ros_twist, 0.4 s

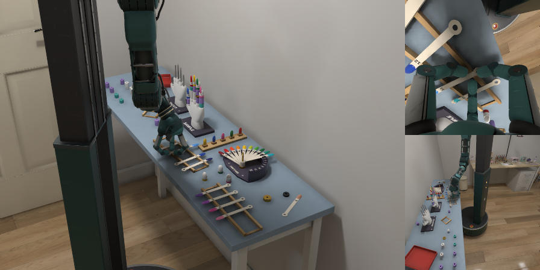R 92 284 792, 0 0 -100, -92 38 0, 20, tips 0 -19 137, 16 9 136, -16 9 136. Base. Camera 444 -1397 1870, -12 85 -50, 99 13 -1

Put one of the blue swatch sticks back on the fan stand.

twist: {linear: {x: -0.006, y: -0.003, z: -0.004}, angular: {x: 0.00, y: 0.00, z: 0.00}}
gripper: {position: 0.021}
thumb: {thumb_x: 0.000, thumb_y: 0.000, thumb_z: 0.000}
index: {index_x: 0.000, index_y: 0.000, index_z: 0.000}
middle: {middle_x: 0.000, middle_y: 0.000, middle_z: 0.000}
cmd_vel: {linear: {x: 0.000, y: 0.000}, angular: {z: 0.000}}
